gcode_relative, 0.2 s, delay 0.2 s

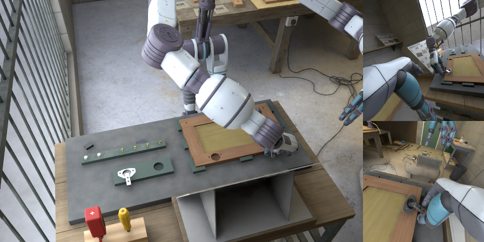R 721 35 61, -31 -5 -95, 16 98 -10, 14, tips 21 34 153, 23 82 155, 9 55 93. L 712 318 191, -4 -42 -91, -55 76 -33, 119, tips 21 14 152, 30 -130 154, 6 -130 154. Base. Camera 1407 -522 1078, -67 18 -72, 26 96 0

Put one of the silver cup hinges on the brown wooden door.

T1 G91 G1 X0.0 Y0.0 Z0.0 A0.0 B0.0 C0.0 S8.1
T1 M100 (thumb) -0.3 6.6 0.5
T1 M100 (index) 0.1 -4.3 -0.1
